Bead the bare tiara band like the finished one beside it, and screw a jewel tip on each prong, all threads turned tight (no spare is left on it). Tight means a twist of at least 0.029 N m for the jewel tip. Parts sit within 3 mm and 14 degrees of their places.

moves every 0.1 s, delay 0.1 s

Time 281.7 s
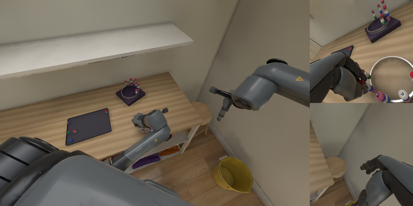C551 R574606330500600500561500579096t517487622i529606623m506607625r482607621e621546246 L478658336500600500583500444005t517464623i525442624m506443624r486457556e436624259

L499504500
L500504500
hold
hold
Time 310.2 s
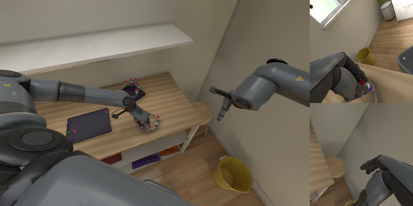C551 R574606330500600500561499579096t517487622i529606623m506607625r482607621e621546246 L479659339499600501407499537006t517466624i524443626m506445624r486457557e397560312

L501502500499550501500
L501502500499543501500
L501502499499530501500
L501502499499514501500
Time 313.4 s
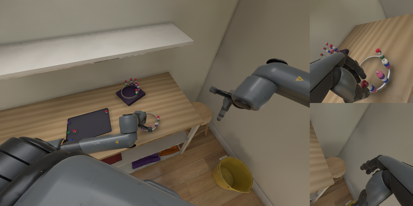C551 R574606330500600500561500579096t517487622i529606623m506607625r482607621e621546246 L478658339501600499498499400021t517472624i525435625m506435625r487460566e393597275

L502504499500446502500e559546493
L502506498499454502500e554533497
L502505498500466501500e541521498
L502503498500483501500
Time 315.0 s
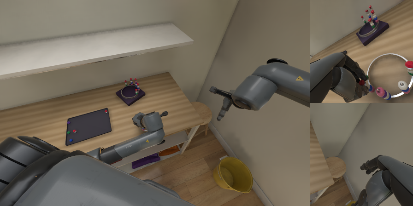C551 R574606330500600500561500579096t517487622i529606623m506607625r482607621e621546246 L478660338500600500573500431008t517466623i525441625m506443624r487460565e422619271

L499501500500512500500t501495499r500500497
L499502501500525500500
L499502501500537500500r500499498
L499502500500544500500t500494498r500499498e450467507
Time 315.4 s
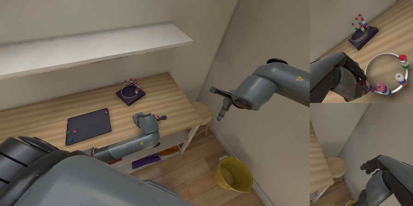C551 R574606330500600500561500579096t517487622i529606623m506607625r482607621e621546246 L478660339499600500552500415008t517466624i525441625m506443624r487459562e416616271

L499501500499547500500
L500502500499548499500
L500501500500548499500i500503499e461451516
L499501499500548499500
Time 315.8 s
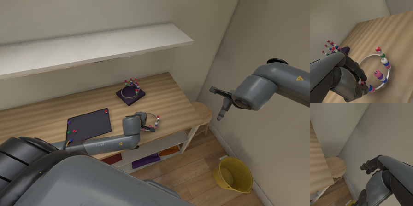C551 R574606330500600500561500579096t517487622i529606623m506607625r482607621e621546246 L478660339499600500484500401007t517466623i525441625m506443624r487459560e396600275

L500502499499548500500
L500502499499546500500
L500501499499540499500
L499501500499532499500
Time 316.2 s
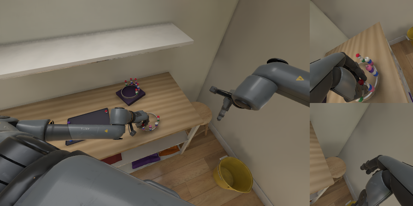C551 R574606330500600500561499579096t517487622i529606623m506607625r482607621e621546246 L479659339499600500424499436007t517465623i525441624m506442624r487459560e386578287

L499501500499518499500
hold
L500501500500501500500
hold
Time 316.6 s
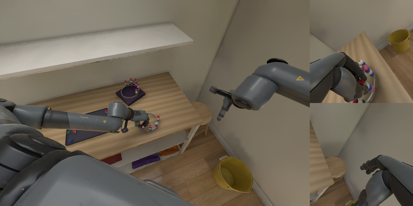C551 R574606330500600500561500579096t517487622i529606623m506607625r482607621e621546246 L478659339500600500411500455007t517465623i525441624m506443624r487459560e386568295

Lt499494499i500503499m500503500
L500502500t500489497i500506498m500505498r500500499
L500503500t500485495i499508497m500507497r500499498
L500505501
L500505501499501500500t501485495r500499498
L500505501499508500500m500506498
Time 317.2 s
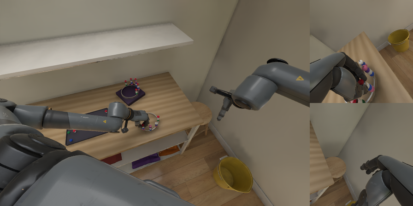C551 R574606330500600500561499579096t517487622i529606623m506607625r482607621e621546246 L479660339500600500411500455006t516465623i524442624m506443624r487458558e387568295

L500505501500515500500
L500505501500520501500
L499505501499522501500
L498504502499523501500
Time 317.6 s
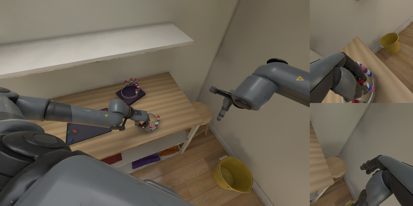C551 R574606330500600500561499579096t517487622i529606623m506607625r482607621e621546246 L479660340500600500403500474005t516465623i524442624m506444624r486457557e390562302

L498504502500523501500
L498504502500523501500
L499504500499525501500
L499504500499528501500
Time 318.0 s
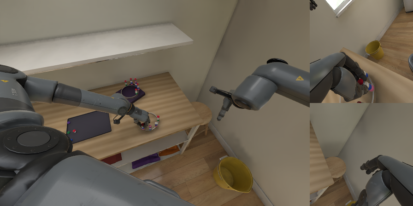C551 R574606330500600500561499579096t517487622i529606623m506607625r482607621e621546246 L479660340500600501400500508005t516465623i525442624m506444624r486457557e396554311

L500504499499530500500
L500504499499529500500
L500504499499526501500
L500504499499521501500
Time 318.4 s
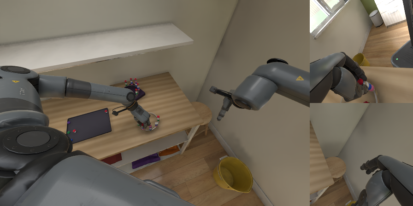C551 R574606330500600500561499579096t517487622i529606623m506607625r482607621e621546246 L479660340501600501413500549005t517465623i525442624m506444624r486457557e401559315

L500504499499512501500
L500504499499505501500
hold
hold
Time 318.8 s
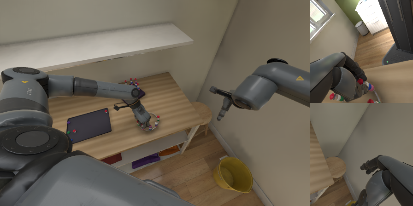C551 R574606330500600500561499579096t517487622i529606623m506607625r482607621e621546246 L479660340500600500424500565005t517465623i525442624m506445624r486457557e404561317

L500504499499507501500m500504499r500500499
L500504500499514501500
L500504500500520500500
L500504500500524500500
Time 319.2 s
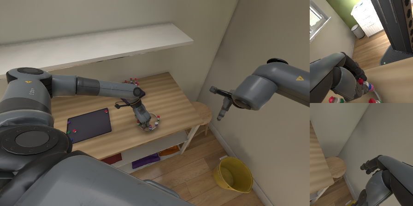C551 R574606330500600500561499579096t517487622i529606623m506607625r482607621e621546246 L479660340500600500431500573005t517465623i525442624m506445624r486457556e406563319

L500504500500525501500e519506511
L500504500499524501500
L500504500499522501500
L500504499500518501500
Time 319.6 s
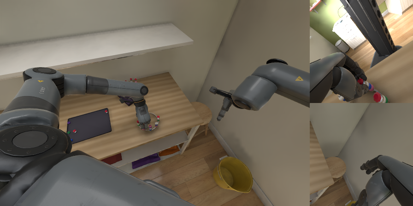C551 R574606330500600500561499579096t517487622i529606623m506607625r482607621e621546246 L479660340500600500461500592005t518464623i525441624m506445624r486457556e413565323

L499504499500510501500
hold
Lt498485495i499509497m500503499
hold
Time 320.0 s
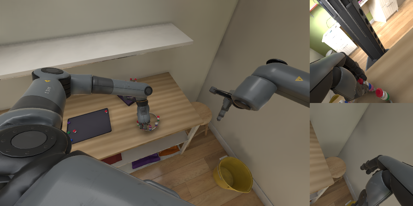C551 R574607330500600500561500579096t517487622i529606623m506607625r482607621e621546246 L479660340500600500477500597005t518465623i525441624m506445624r486457556e416566324

Lt498489496i500507498m500502499
L499503499t500496499i500502500m500501500
Lt501501500i500499500m500499500
L500502500t500501500i500499500
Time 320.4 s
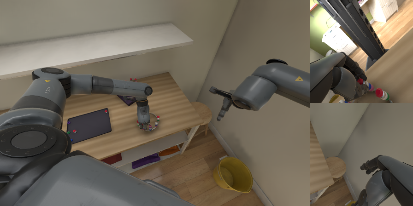C551 R574607330500600500561500579096t517487622i529606623m506607625r482607621e621546246 L479660340500600500477500597006t518465623i525441624m506445624r486457556e416566324

L500500500500498500500t500502500i500498500m500498500
L500496500500486500500t500502500i500498500m500497500
L500493500500472500500t500505500i500495500m500493500r500501502
L500493501500460500500t499504500i500495500m500492500r500501505e473485486
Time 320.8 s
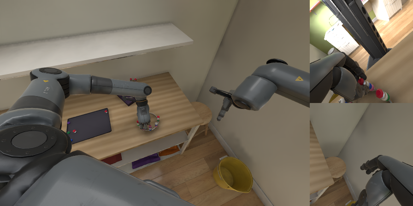C551 R574607330500600500561500579096t517487622i529606623m506607625r482607621e621546246 L479660339500600500468500595011t518467623i525438625m506443624r486457556e414566323

L500495500501452500500r500503506e471482483
L499498500501449500500i500499500r500502506e471482480
L499499500500451499500i500501500r500501505
L500499500500461499500r500500504
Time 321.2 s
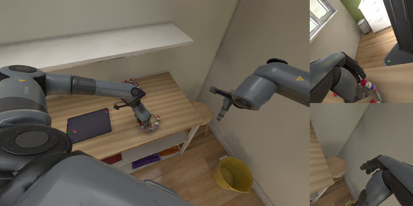C551 R574606330500600500561500579096t517487622i529606623m506607625r482607621e621546246 L479658340499600500415499553021t517471623i525433625m506435624r487460562e402559316

L500500499500472499500e491484493
L500500499500478500500
L500499500501479500500
Re501500500 L501499499500478499500e488505487
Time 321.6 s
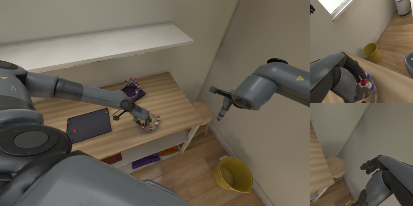C551 R574606330500600500561500579096t517487622i529606623m506607625r482607621e621546246 L479657340499600499400499507020t517471623i525435625m506435624r487460566e397552312

L502500497500478499500
L500500498500478500500
L500500499500479499500
L500501500500478500500
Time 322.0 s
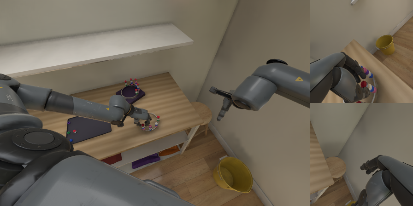C551 R574607330500600500561500579096t517487622i529606623m506607625r482607621e621547246 L479658340499600499403499474020t517471623i525435625m506435624r487460566e391557305

L501501500501471500500
L501500500501461500500
L499500501501454500500
L499500501501450500500
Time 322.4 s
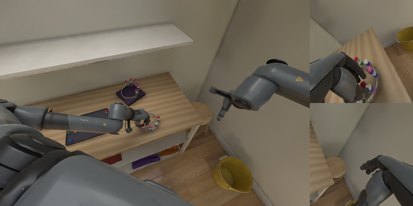C551 R574607330500600500561500579096t517487622i529606623m506607625r482607621e621547245 L479658340499600499424499435020t517471624i525435625m506435624r487460566e386571293

L500503501501452500500e516552478
L501506500501459501500
L501506500500471501500
L501503499500486501500
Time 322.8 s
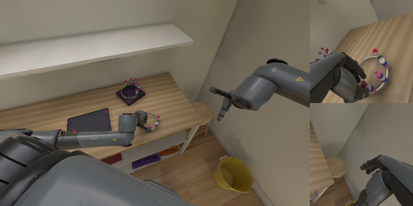C551 R574606330500600500561500579096t517487622i529606623m506607625r482607621e621547246 L478659340500600500484500401020t517471624i525435625m506435624r487460566e392592282

hold
L500500500
hold
L500500500500500500500
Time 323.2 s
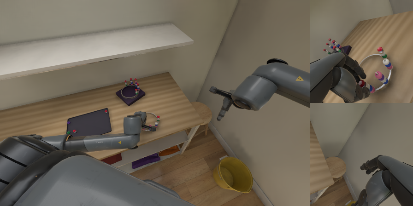C551 R574606330500600500561500579096t517487622i529606623m506607625r482607621e621547246 L478660340500600500497500400020t517471624i525435625m506435624r487460566e395597281

Lt499498500i500502500m500501500
L501499499t499495500i500505500m500504500
L501498498
Lt500496500i499505500m500504500
